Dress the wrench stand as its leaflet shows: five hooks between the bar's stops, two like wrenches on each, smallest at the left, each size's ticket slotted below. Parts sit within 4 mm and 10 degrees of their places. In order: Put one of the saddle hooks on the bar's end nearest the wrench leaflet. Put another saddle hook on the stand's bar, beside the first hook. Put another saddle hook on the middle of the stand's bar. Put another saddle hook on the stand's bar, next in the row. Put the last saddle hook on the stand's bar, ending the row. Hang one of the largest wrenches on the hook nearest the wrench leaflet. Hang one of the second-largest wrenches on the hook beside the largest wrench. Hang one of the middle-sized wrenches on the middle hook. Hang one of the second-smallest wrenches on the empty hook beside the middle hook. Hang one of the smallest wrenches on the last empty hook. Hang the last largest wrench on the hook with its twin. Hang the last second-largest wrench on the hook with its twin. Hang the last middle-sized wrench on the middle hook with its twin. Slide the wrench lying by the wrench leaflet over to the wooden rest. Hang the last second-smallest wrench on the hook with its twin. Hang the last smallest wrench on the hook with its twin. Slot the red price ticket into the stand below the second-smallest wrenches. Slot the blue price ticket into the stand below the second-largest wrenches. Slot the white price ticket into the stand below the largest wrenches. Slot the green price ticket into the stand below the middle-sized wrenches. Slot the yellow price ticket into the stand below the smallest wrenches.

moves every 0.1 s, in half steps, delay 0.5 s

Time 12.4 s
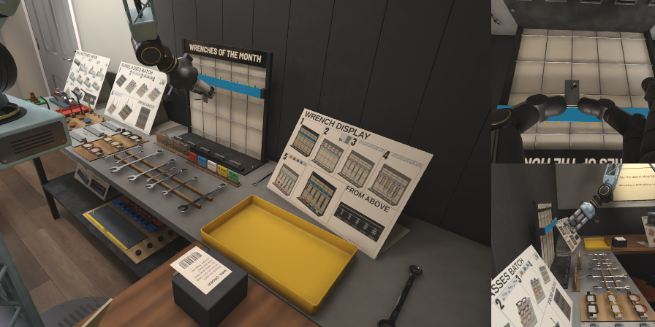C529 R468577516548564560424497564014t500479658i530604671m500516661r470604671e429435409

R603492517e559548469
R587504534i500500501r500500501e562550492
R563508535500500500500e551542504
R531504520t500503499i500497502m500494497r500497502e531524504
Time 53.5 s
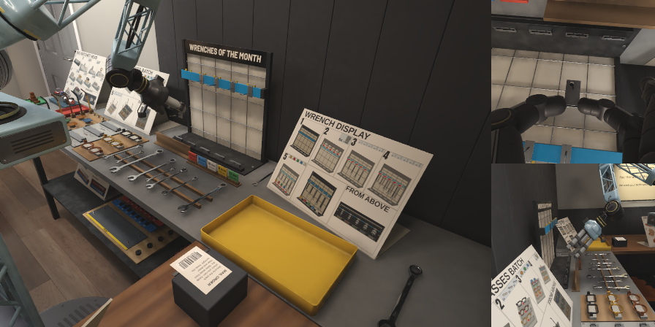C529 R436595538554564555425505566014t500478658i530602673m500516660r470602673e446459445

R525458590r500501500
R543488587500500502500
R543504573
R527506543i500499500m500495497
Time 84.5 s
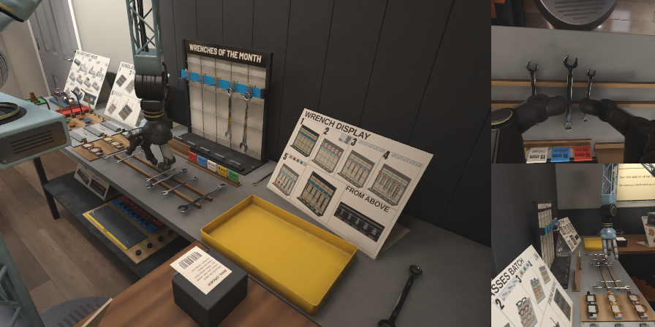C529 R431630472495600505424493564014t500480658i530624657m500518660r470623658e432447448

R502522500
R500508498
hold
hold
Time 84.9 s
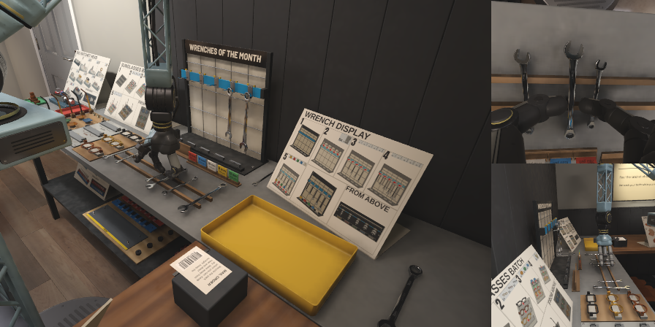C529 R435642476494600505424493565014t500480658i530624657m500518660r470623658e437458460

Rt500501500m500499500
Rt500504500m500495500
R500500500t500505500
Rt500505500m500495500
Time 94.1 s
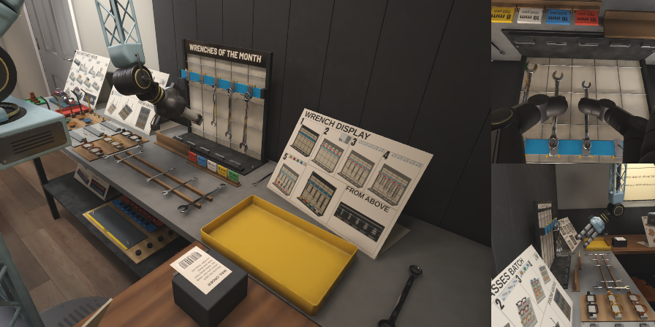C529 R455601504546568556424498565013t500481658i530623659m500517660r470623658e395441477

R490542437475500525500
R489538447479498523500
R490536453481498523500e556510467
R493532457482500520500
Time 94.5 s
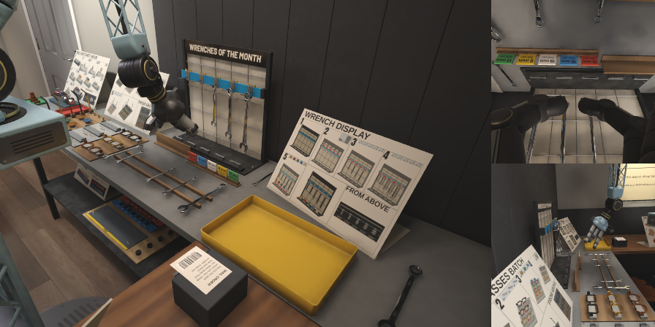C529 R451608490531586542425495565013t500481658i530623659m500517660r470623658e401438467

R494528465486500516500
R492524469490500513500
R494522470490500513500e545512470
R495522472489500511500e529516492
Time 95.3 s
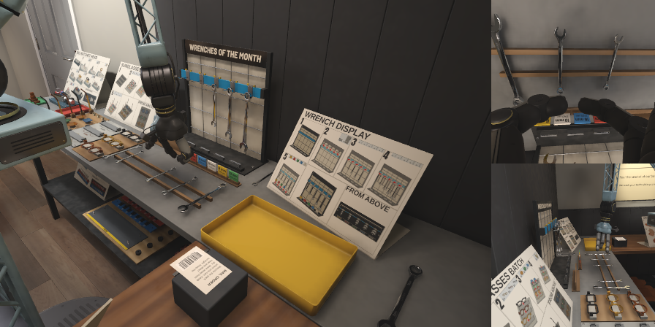C529 R447622470505598518426491566013t500481658i530623659m500517660r470623658e422441453

Re495510521
R500500496498500500500
hold
R500500502
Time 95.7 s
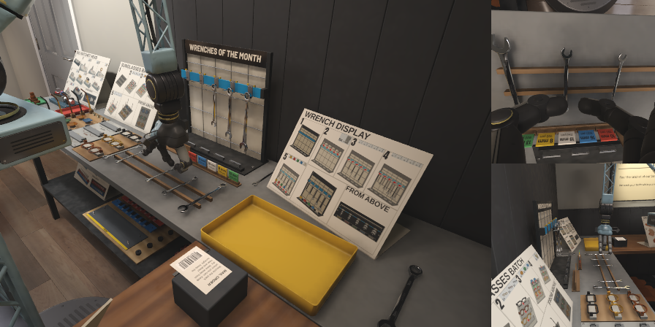C529 R445627463496599510426490567013t500481658i530623659m500517660r470623658e424447461

hold
R500506502t500501500i500502498m500499500
R509526511i500503497e529522503
R519548520e547540508
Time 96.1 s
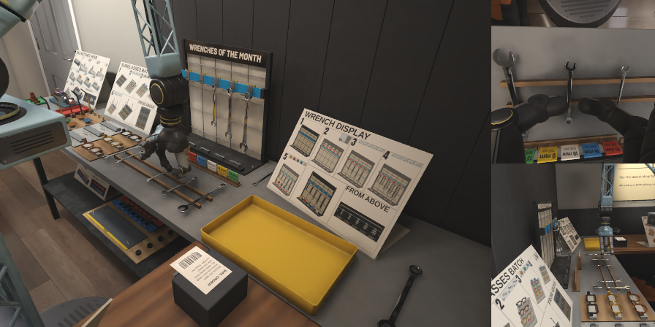C529 R445629461492599507427489567013t500481658i530623659m500517660r470623658e423448464

R521560522i500504496e554550509
R514558518e553548502
R507546509e549538488
R502532504e542526481
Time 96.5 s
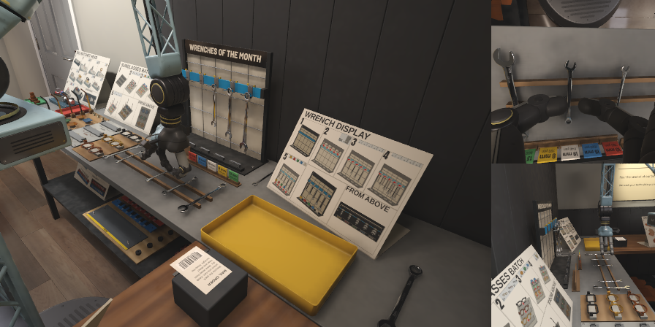C529 R445630461492599507427490567012t500481658i530622659m500517660r470623658e425450464

R500516500e526512483
R500504500e511502491
Re501500496
hold
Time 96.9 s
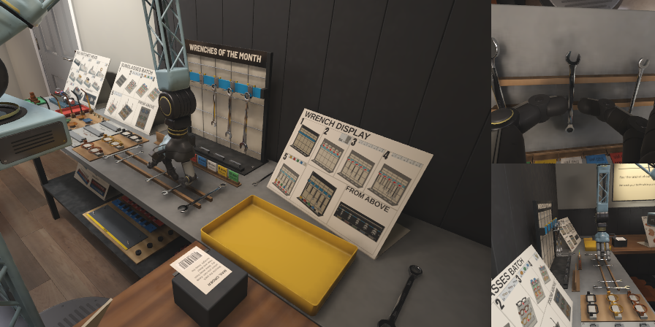C529 R448642465492599507427490567011t500481658i530622659m500516660r470623658e435460466

hold
Rt500502500i500503498m500498500
Rt500505500m500495500
Rm500495500
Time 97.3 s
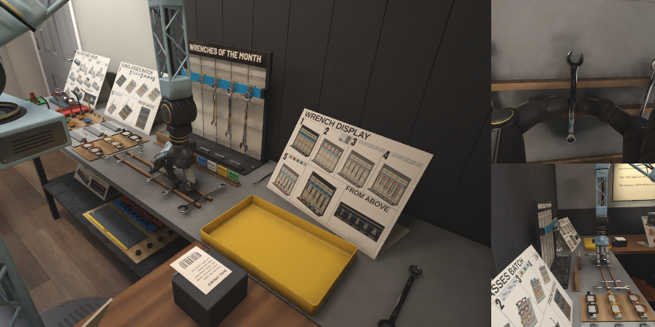C529 R448645465492599507427490567011t500481658i530622659m500516660r470623658e438462464

Rt500505500m500495500
Rt500504500m500495500
Rt500500499m500498499
Rt500501498i500497503m500496497r500499500
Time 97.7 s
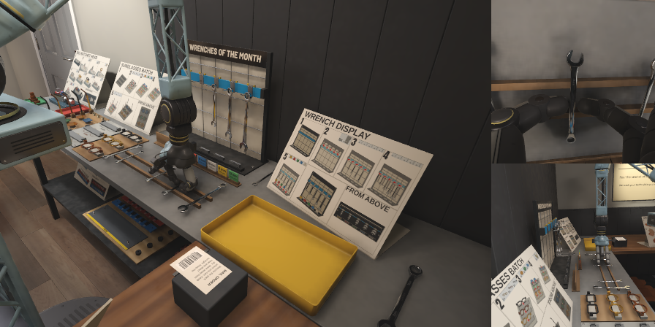C529 R448645465492599507427490567009t500482658i530623658m500515660r470623658e438462464

Ri500493506m500495497r500497503
Rt500503498i500493506m500495497r500496504
Ri500493506r500497502
Ri500493505r500497502
Ri500495503m500496499r500499501
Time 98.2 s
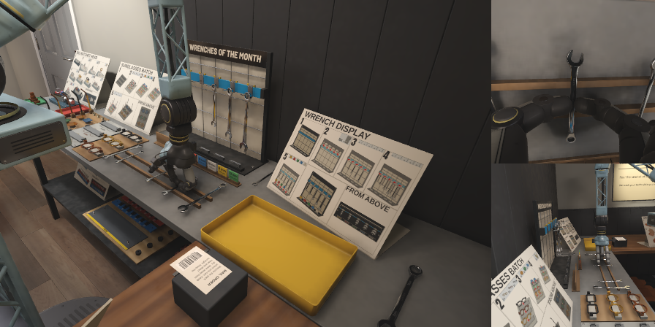C529 R448645465492599507427489567002t500486658i530624657m500511661r470623658e438461464

R500496500t500502500i500498501r500502499
R500474500i500496502
R500448504t500503499i500495503m500495498r500501499
R497430521505500493500t500504498i500493504m500494497r500499501
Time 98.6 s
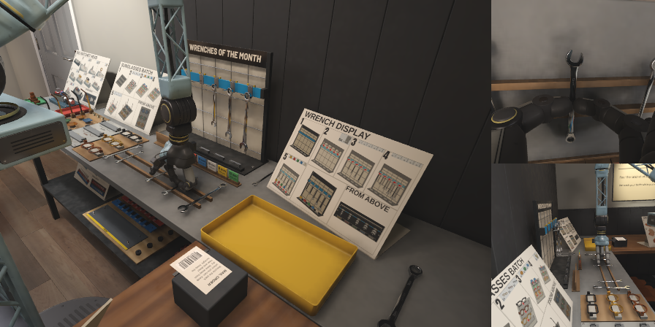C529 R448645465492599507427490567000t500486657i530617664m500510659r470615665e438461464

R494430533509500489500i500493504m500493496r500496503
R496450531511500489500t500505498i500493504m500492496r500494504e484450439
R495472527509500491500i500493504e503470445
R497482525507500493500i500493504r500496503e502482466
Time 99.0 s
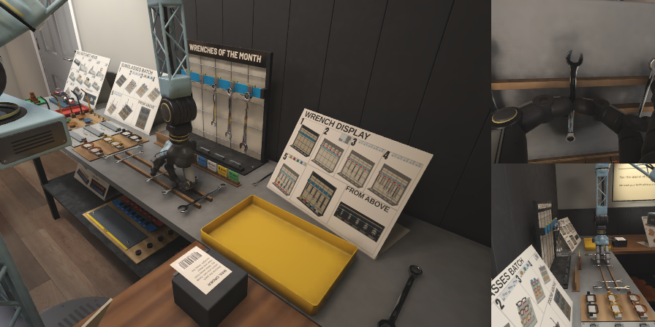C529 R449641465492599508427489567000t500486658i530611667m500509660r470615665e432457466

R495484523507498493500i500494503m500492495r500494503e484486498
R495482525509500493500r500496503
R497484525509500493500
R497482529509500491500i500498501r500498501e456490534
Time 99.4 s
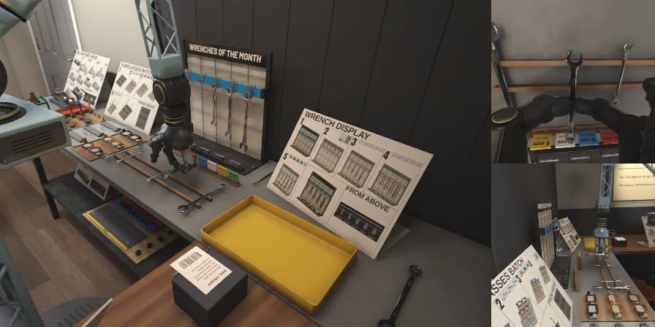C529 R448629471500599513426491567000t500487658i530603672m500509660r470610669e427447456

R494474537512500486500r500502499e444486537
R492466547514500482500e436482536
R492464553516500480500r500500499e437482532
R491460562520500479500r500500499e439484526
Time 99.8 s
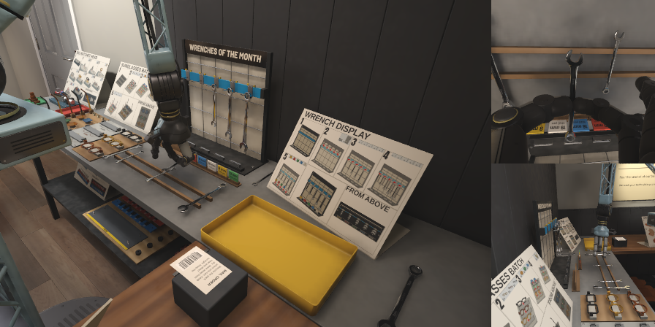C529 R447625477505598519426491566000t500487658i530596675m500509661r470606672e422444459

R492454569523500475500r500498501e440484520
R489452574525500473500r500494503e444486519
R489454574525500473500e441496531
R489458576527500472500e441506546
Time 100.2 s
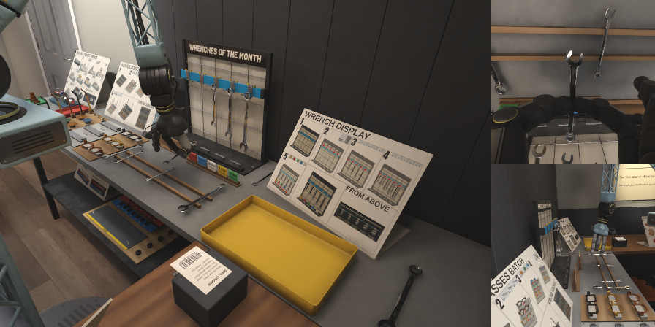C529 R446620485515595527425493565000t500487658i530595676m500509661r470607671e410441465

R491464574529500472500r500496502e448518555
R495472571529500472500e461530561
R496478567529500472500e472540568
R493484561531500472500r500498501e478554579
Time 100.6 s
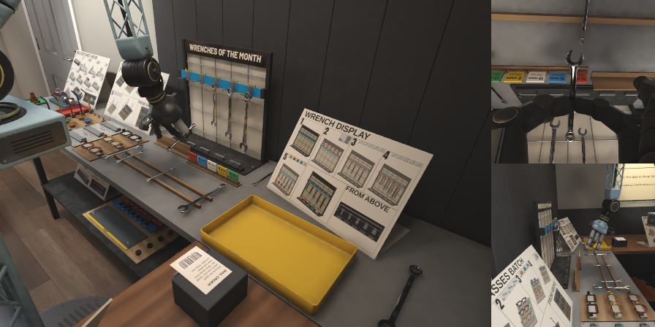C529 R445610500531586541424496565000t500487658i530595676m500509660r470602673e398438470

R491490554531500472500e475570590
R492496547531500474500e481582591
R496502547533498474500
R497506545533498474500
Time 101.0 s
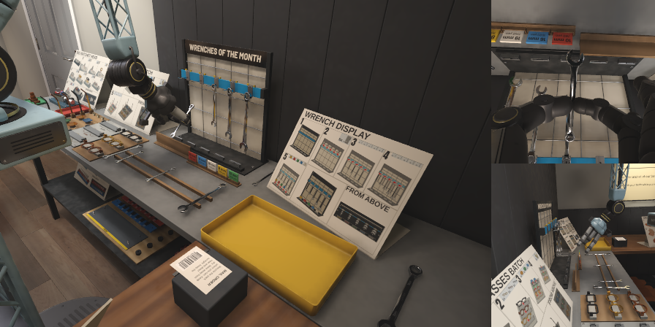C529 R444602515546569556423499564000t500487658i530595676m500509660r470597676e389442481

R497508545533498474500
R498506547533500474500
R498508547531500476500
R502508546528498480500
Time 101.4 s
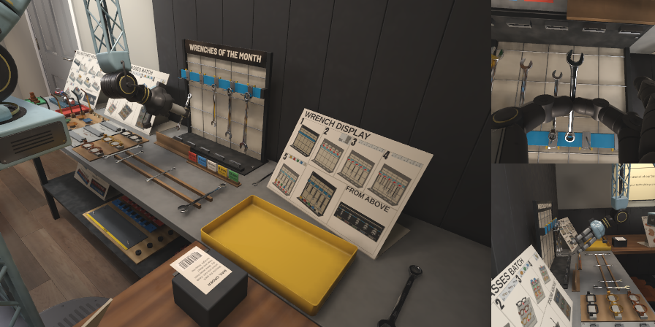C529 R443599527557546568423500564000t500487658i530595676m500509660r470596676e386457498

R512506545522498483500
R514504533513498490500
hold
R500502500502500500500
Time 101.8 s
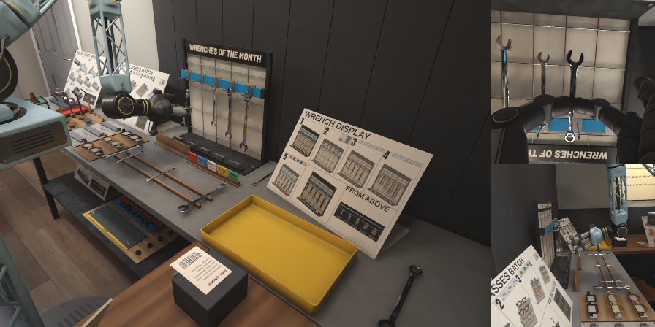C529 R444600536563519575423500564000t500487658i530595676m500509660r470596676e386477513

hold
hold
R500478500
R502460500502500498500
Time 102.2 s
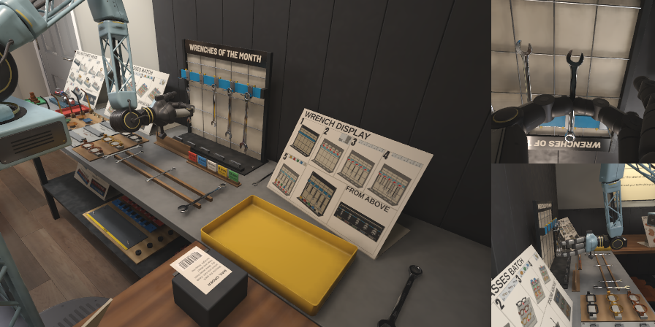C529 R446600544563504577423500563000t500487658i530595676m500509660r470596676e386486517

R502458502
R505472505
R512488517
R521498526
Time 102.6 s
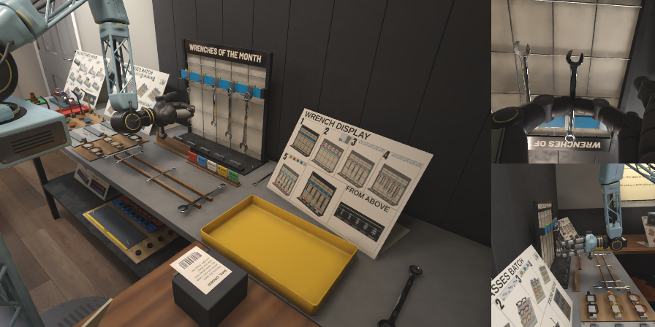C529 R446600544563504577423500563000t500487658i530595676m500509660r470596676e386485517

R528506533
R528508533
R528506533e516504498
R526506531
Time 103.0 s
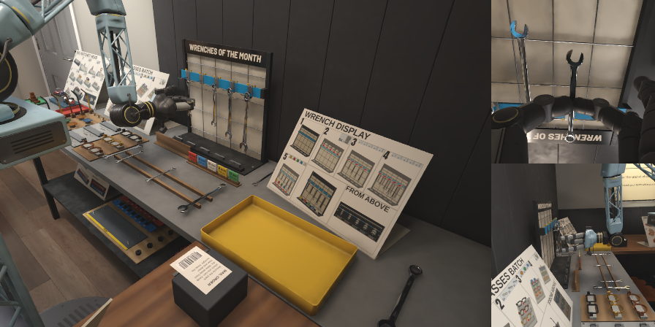C529 R446593545563502577423500564000t500487658i530595676m500509660r470596676e385479514

R516506518
R505506507
hold
hold
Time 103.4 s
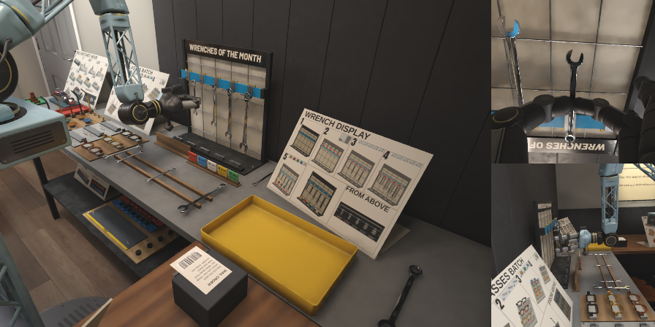C529 R452594552563502577423500563000t500487658i530595676m500509660r470596676e387480514

hold
Rt500504498m500493496r500499500
Rt500502499m500497498
Rt500499500m500501500r500501500
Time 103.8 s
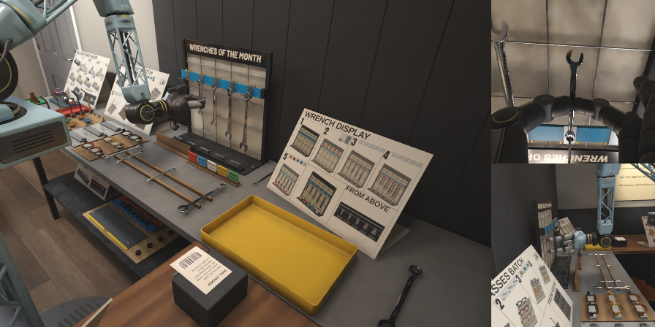C529 R455595555564502577423500564000t500487658i530595676m500509660r470596676e388481514

Rr500501500
Rm500501500
Rt500498500m500502500
Rt500496500i500512494m500505500r500512493
Rt500495500i500517491m500506500r500520488
Ri500517490r500520487
Rt500498500i500516489r500515489
Ri500514490r500510492
Ri500510492r500507494
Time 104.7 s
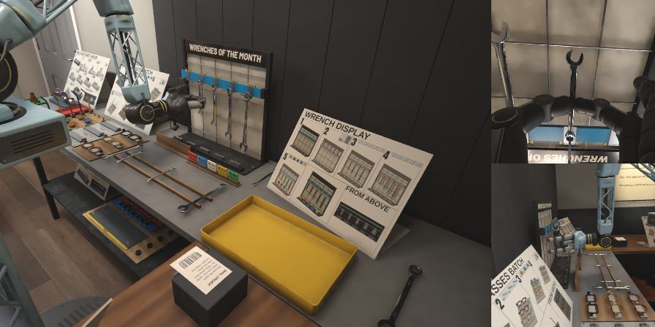C529 R455595555563502577423500563002t500486658i530595676m500511660r470596676e388481514

R498500498
R488500485
R472500465i500501499r500501499
R456498451501504512500i500501499
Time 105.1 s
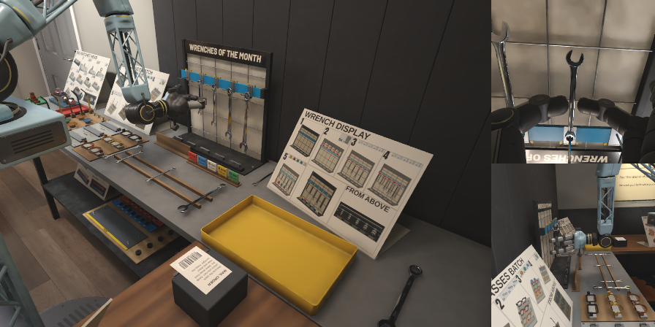C529 R455595555563502577423500563011t500482658i530617664m500516660r470619662e388481514

R449498448505510526500
R452496456507516537500
R457496465508518545500
R460496471508520551500
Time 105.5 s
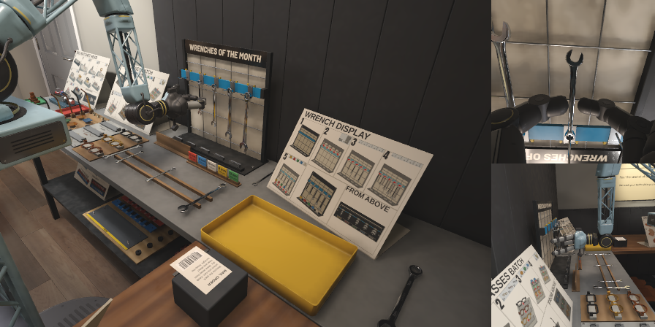C529 R453595553563502577423500563011t500481658i530624658m500516660r470624657e387481515

R462496472508520551500
R460496473508520551500
R460496473509520553500
R462494472507520554500e514422418
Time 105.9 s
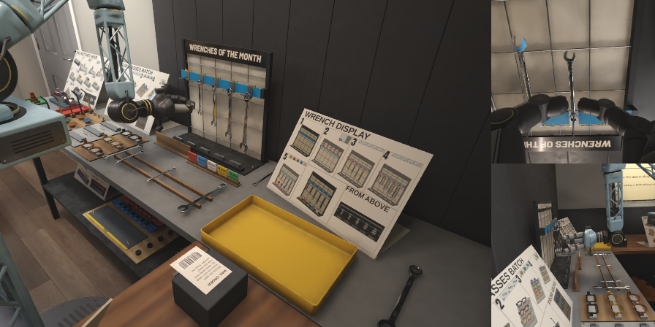C529 R443595543568513572430483569011t500481658i530625657m500516660r470624657e386470508

R464494472507520554500
R464496472507520554500
R463500474509522553500
R463504476508526551500
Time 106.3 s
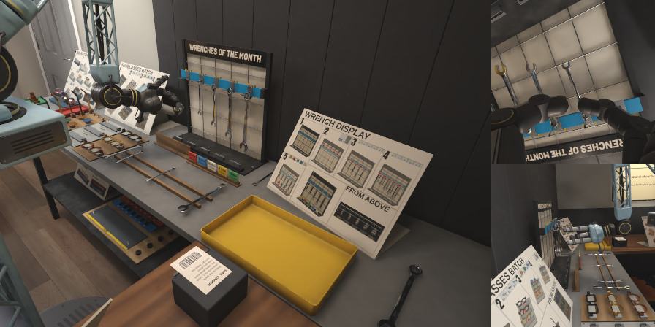C529 R435595537569533564452455575011t500481658i530625657m500516660r470624657e387455496

R463510476508532549500
R461514479510538547500
R461518481510544545500
R464524484507548539500
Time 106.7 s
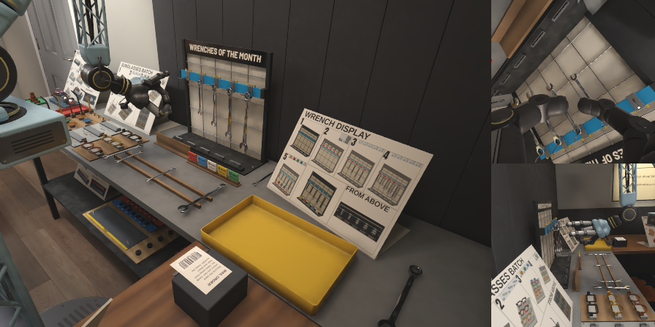C529 R426595531562554557484437576011t500481658i530625657m500516660r470624657e389441480

R466530488504550536500
R467534492502552532500
R471534494501554528500
R471534495501554526500e501516522
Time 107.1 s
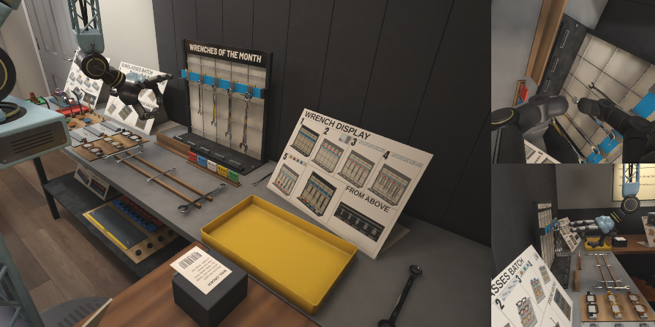C529 R418597526554570548526433569011t500481658i530625657m500516660r470624657e389436472

R471536495501554526500
R473538495501554526500
R473536493501554526500
R471536494501554526500
